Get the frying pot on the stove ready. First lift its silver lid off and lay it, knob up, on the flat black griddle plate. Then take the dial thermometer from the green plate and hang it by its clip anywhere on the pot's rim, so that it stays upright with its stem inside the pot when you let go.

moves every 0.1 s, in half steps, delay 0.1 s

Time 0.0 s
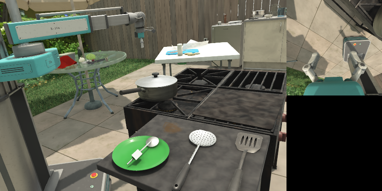C520 R493554638500600500508500400070e474505621

hold
R501500494
R504500483500502500500
R507500462500506500500
R512500440500510500500
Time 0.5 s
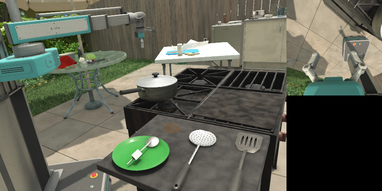C520 R493554636500600500507500400070e474505620

R517500423500512500500
R520500409500514500500
R520500402500516500500
R520500402500516500500
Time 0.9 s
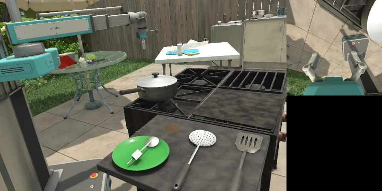C520 R497554618499600500497500400070e476505606

R520500402499516498500
R520500402499516498500
R520500402498518501500
R522500401498518501500
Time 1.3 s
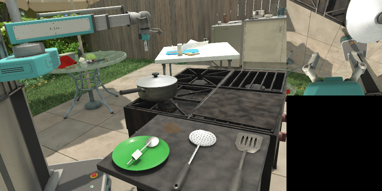C520 R502554596500600501485501401070e479505587

R523500402499518498500
R520500402499518498500
R520500402500518500500
R520500402498518501500
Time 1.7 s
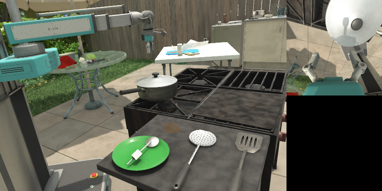C520 R506554575500600501471501404070e482505568

R519500412497516499500
R516500428499514498500
R511500450500510500500
R507500470498506501500
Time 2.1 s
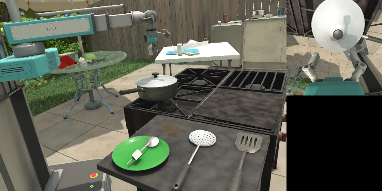C520 R510554557500600501461501408070e486505552

R504500483
hold
hold
hold
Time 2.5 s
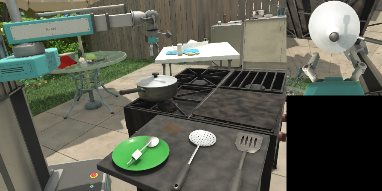C520 R511554554500600500459500409070e487505548

hold
R500510500e498510501
R500526500e498526501
R500542500e500538500
R500552500e499544498
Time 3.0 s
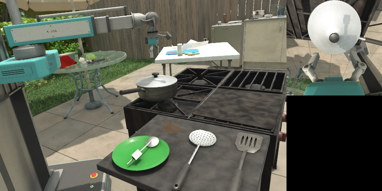C520 R511557554500600500459500409070e487507549

R500556500e500544500
R500558500e500544500
R500556500e498544501
R500552500e498544501
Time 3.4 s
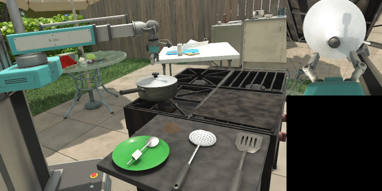C520 R511568554500600500459500409070e487518549

R500540500e498540501
hold
R500504500
hold
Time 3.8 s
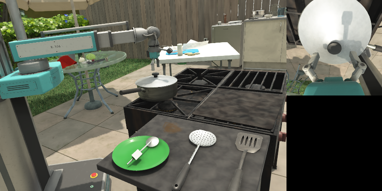C520 R511574554500600500459500409070e487525549

hold
R500500500
R500510500e497510499
R500526500e497526499
R500538500e497538499
R500538500e497538499
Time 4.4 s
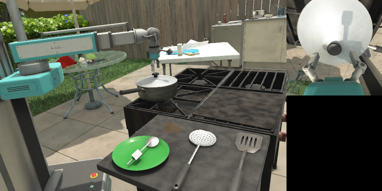C520 R511577554500600500459500409070e487528549

R498526501e497526499
hold
R500500500
hold
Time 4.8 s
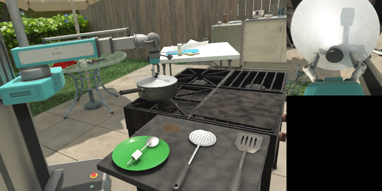C520 R511582554500600500459500409070e486534549

hold
hold
R500500500500500500460
R500500500500500500460
R500500500500500500460
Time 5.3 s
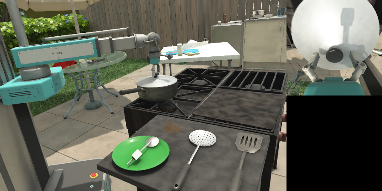C520 R511582554500600500459500409069e487533549

R500500500500500500460
R500500500500500500460
R500500500500500500460
R500500500502500499490
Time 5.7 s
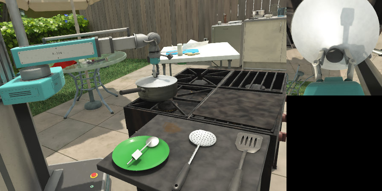C520 R511582554500600500459500409041e487533549

R500500500502500499490
R500500500500500500490
hold
hold
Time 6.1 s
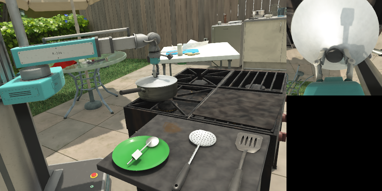C520 R511582554500600500459500409041e487533549

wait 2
R500498500
R500486500e497486499
R497470499e497472499
R497462499e499464498
R500468500e500472500
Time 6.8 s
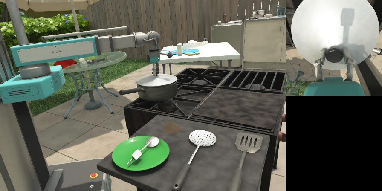C520 R511579554500600500459500409041e486530549

Re500486500
hold
hold
hold
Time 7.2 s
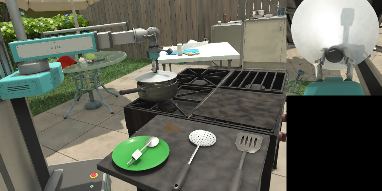C520 R511575554500600500459500409041e486526549

R502500499
R508500495500498500500
R519500485500494500500
R539500472500488500500
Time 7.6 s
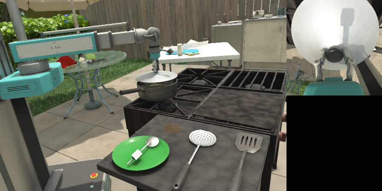C520 R512575553500600500460500408041e487526548

R561500461500482500500
R576500451500478500500
R584500446500474500500
R588500444500472500500
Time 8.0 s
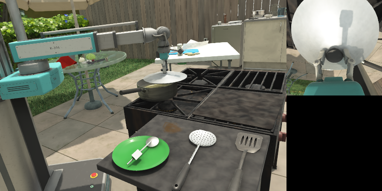C520 R526575544500600500474500403041e499526542

R588500444500472500500
R586500442499472498500
R586500442499472498500
R588500441500472500500
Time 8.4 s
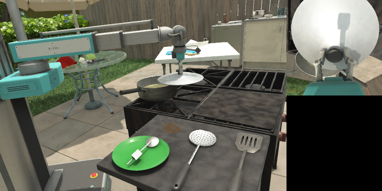C520 R545575532500600500495500400041e518526531

R589500443500470500500
R588500444500470500500
R586498445499470498500
R586500442499468498500
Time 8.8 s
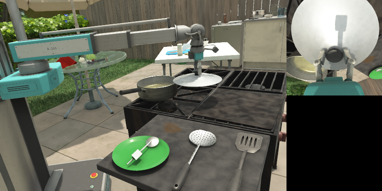C520 R565575520500600501518501402041e537526520

R586500442500468500500
R586500442500468500500
R588498444500468500500
R588498444499468498500
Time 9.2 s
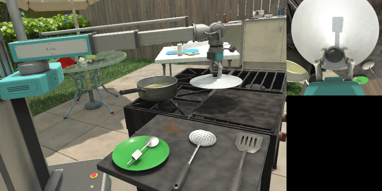C520 R584576507500600501541501409041e556527509

R586498445499470498500
R571500452498474501500
R556498462500478500500
R537498476500486500500
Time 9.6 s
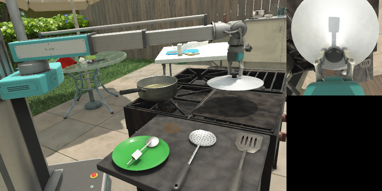C520 R601576496500600500560500420041e574526499

R522498486500492500500
hold
hold
R498498501499500498500
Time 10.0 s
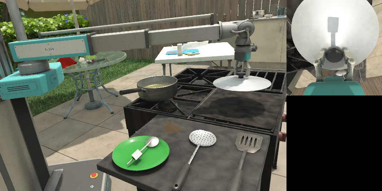C520 R605575493500600501564501423041e580526495

R500500500
hold
hold
R500506500e502508499
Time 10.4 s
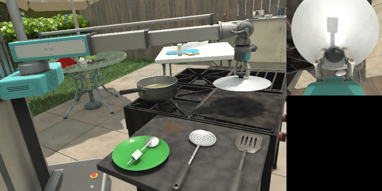C520 R606576493501600500564500423041e580527495

R500520500e502522499
R500536500e500536500
R497548499e500544500
R497554499e500546500
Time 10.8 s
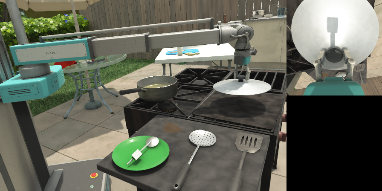C520 R606581493501600500564500423041e580531495

R500556500e502544499
R500556500e503544501
R500554500e500544500
R498554501e500544500
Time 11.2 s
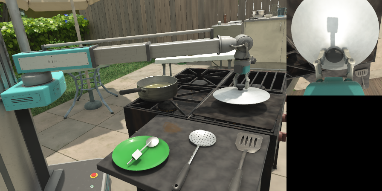C520 R605591493500600500564500423041e580541495

R498554501e500544500
R500550500e500544500
R500540500e502542499
R500522500e502526499
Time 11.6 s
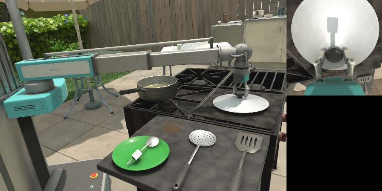C520 R605601493501600500564500423041e580551495

Re500508500
R502504499
hold
hold
R502504499500500500529
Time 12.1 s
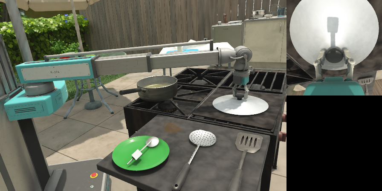C520 R605602493500600500564500423041e580554495

hold
R500502500
hold
hold
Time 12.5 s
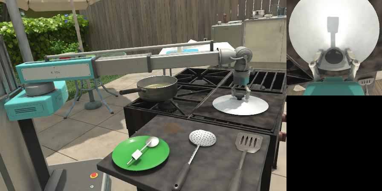C520 R605603493500600501564500423058e580554495

hold
hold
hold
R490500492497500499500
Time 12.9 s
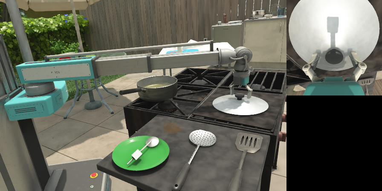C520 R605603493500600500564500423070e580554495

R479498482496498500500
R460498467492496503500
R443498451488494503500
R428498439484492505500
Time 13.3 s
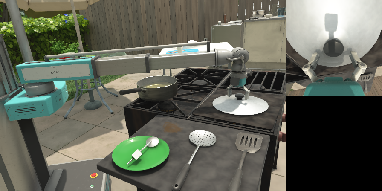C520 R599603488499600496566497425070e576554493

R419498433483490506466
R415496431483490506500
R412494430484492508500
R412492433484494508500
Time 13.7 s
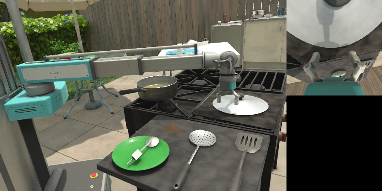C520 R582602473496599484571491430065e561554486

R412492433482494509500
R412492433483492511500
R413490435483492511500
R410490434486494511500
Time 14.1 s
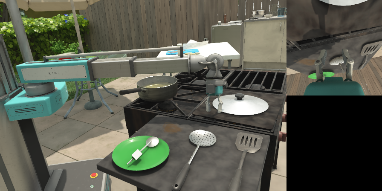C520 R562601459490595471575488435036e544554479

R410488437486496511500
R411486436484496512500
R411486439484494512500
R409484440487496513500
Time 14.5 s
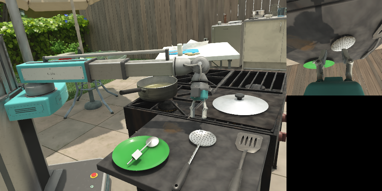C520 R543598445484590460579488440036e529554471

R407484441487498513500
R408484442486498516500
R408484442486498516500
R407482443486498516500
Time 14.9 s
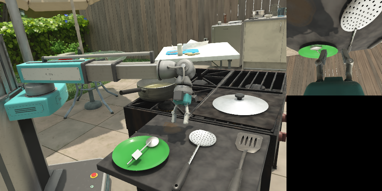C520 R523595432476584452581491443036e513554464

R405480445489498516500
R404480447489500516500
R408480450489502516500
R421484458491500515500
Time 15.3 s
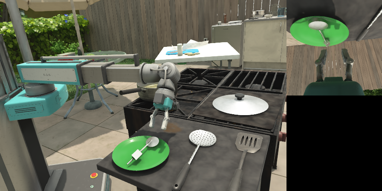C520 R502591419467576445583495444036e497554457

R436486467493500512500
R458490479495502508500
R476492489496502505500
R491496494498500504500
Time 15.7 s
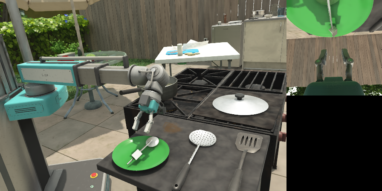C520 R490589413461571442582499443036e487554453

hold
R500500500
hold
R500502500
R500510500e500510500
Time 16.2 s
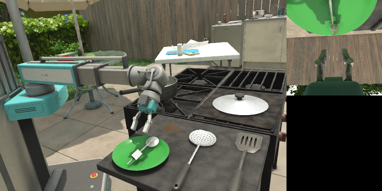C520 R489588413460571442583500444036e486554453

R500524500e500524500
R500540500e500536500
R500552500e499544498
R500556500e498546497
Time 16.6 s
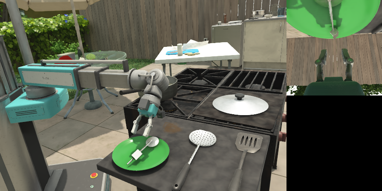C520 R489593413460571442583500443036e486559453

R500554500e499544498
R500554500e499544498
R500550500e500544500
R500540500e502544503
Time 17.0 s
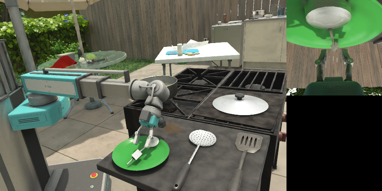C520 R489604413461572443583500444036e486569452

R500524500e502530503
hold
hold
hold
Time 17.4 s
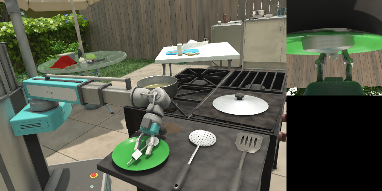C520 R489610413460570441583500444036e486575453

hold
R500500500500500500464
hold
hold
hold
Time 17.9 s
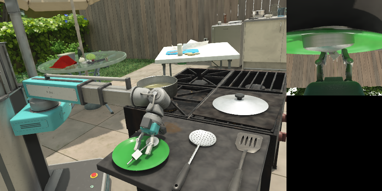C520 R489610413460570441583500444033e486575453

hold
hold
hold
hold
